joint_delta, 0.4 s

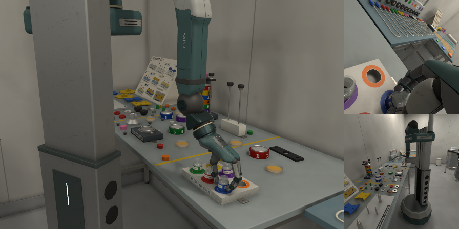R joints 102 85 95 -37 0, -28 -482 44, 0 0 -100, -21 -98 0, 28, tips 15 24 125, 24 67 126, 6 67 125. Torso joints 980. Base. Camera -742 -731 444, 83 48 -27, 51 -86 1

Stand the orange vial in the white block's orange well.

R500500500500500508t500497500i500505500m500504500 B500500500
